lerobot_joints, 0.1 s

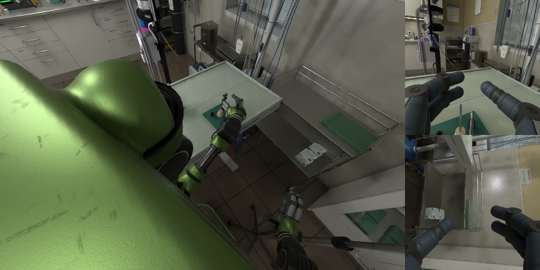R joints -25 -35 144 0 -68 1, 408 -72 127, 90 40 -17, 16 7 99, 49, tips 0 -34 145, 12 33 146, -12 33 146. L joints 9 -10 124 -27 -29 113, 548 428 215, 48 88 -2, 88 -48 -3, 22, tips 0 20 145, 12 -19 146, -12 -19 146. Torso joints 585. Base. Head 52 57. Camera 75 56 742, 34 43 -83, 79 -62 0
{"right_j1.pos": -24.6, "right_j2.pos": -35.3, "right_j3.pos": 143.6, "right_j4.pos": -0.1, "right_j5.pos": -68.0, "right_j6.pos": 0.5, "right_grip.pos": 39, "right_thumb_x.pos": 0.0, "right_thumb_y.pos": -33.6, "right_thumb_z.pos": 145.2, "right_index_x.pos": 11.5, "right_index_y.pos": 32.8, "right_index_z.pos": 146.4, "right_middle_x.pos": -11.5, "right_middle_y.pos": 32.8, "right_middle_z.pos": 146.4, "left_j1.pos": 8.7, "left_j2.pos": -9.7, "left_j3.pos": 124.2, "left_j4.pos": -26.6, "left_j5.pos": -29.3, "left_j6.pos": 113.4, "left_grip.pos": 17, "left_thumb_x.pos": 0.0, "left_thumb_y.pos": 19.9, "left_thumb_z.pos": 145.4, "left_index_x.pos": 11.5, "left_index_y.pos": -19.4, "left_index_z.pos": 146.5, "left_middle_x.pos": -11.5, "left_middle_y.pos": -19.0, "left_middle_z.pos": 146.5, "t1.pos": 584.6, "forward.pos": 0.0, "left.pos": 0.0, "turn_left.pos": 0.0, "pan.pos": 51.9, "tilt.pos": 56.6}

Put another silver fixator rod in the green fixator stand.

{"right_j1.pos": -24.6, "right_j2.pos": -35.3, "right_j3.pos": 143.6, "right_j4.pos": -0.1, "right_j5.pos": -68.0, "right_j6.pos": 0.5, "right_grip.pos": 39, "right_thumb_x.pos": 0.0, "right_thumb_y.pos": -33.8, "right_thumb_z.pos": 145.2, "right_index_x.pos": 11.5, "right_index_y.pos": 33.1, "right_index_z.pos": 146.4, "right_middle_x.pos": -11.5, "right_middle_y.pos": 33.1, "right_middle_z.pos": 146.4, "left_j1.pos": 7.0, "left_j2.pos": -12.7, "left_j3.pos": 127.2, "left_j4.pos": -41.0, "left_j5.pos": -34.3, "left_j6.pos": 126.3, "left_grip.pos": 13, "left_thumb_x.pos": 0.0, "left_thumb_y.pos": 14.6, "left_thumb_z.pos": 143.3, "left_index_x.pos": 11.5, "left_index_y.pos": -15.2, "left_index_z.pos": 144.9, "left_middle_x.pos": -11.5, "left_middle_y.pos": -14.8, "left_middle_z.pos": 144.9, "t1.pos": 584.6, "forward.pos": 0.0, "left.pos": -0.1, "turn_left.pos": 0.0, "pan.pos": 51.9, "tilt.pos": 56.6}
